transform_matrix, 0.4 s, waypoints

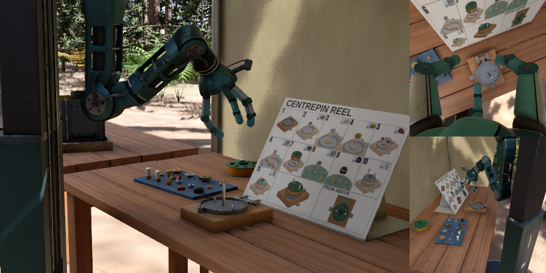R 384 20 222, 42 2 -91, -22 -97 -12, 76, tips 0 -46 152, 40 23 153, -40 23 153. Base. Camera 299 -1512 477, 1 98 -18, 100 0 1
matrix: 0.883 -0.217 0.416 0.384 -0.248 -0.969 0.020 0.020 0.399 -0.121 -0.909 0.222; gripper: 0.076; thumb: 0.000 -0.046 0.152; index: 0.040 0.023 0.153; middle: -0.040 0.023 0.153
base: 0.000 0.000 0.000

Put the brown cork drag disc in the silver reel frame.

matrix: 0.881 -0.216 0.422 0.380 -0.248 -0.969 0.021 0.018 0.404 -0.123 -0.907 0.224
base: 0.003 0.000 0.034
